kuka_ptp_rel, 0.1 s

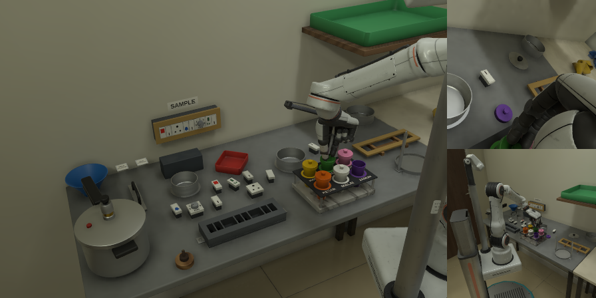R joints -49 -2 125 -63 69 85, 444 246 130, 0 0 -100, 86 -51 0, 7, tips 22 50 176, 33 76 177, 9 81 178, -14 61 79, -31 59 72. Torso joints 424. Base. Camera -692 509 842, 85 6 -52, 4 -100 -6

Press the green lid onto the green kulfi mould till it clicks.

GRIP(19.8)
SET_thumb({thumb_x -0.1, thumb_y -1.6, thumb_z 0.0})
SET_index({index_x 0.0, index_y 3.7, index_z 0.0})
SET_middle({middle_x 0.0, middle_y 1.0, middle_z -1.0})
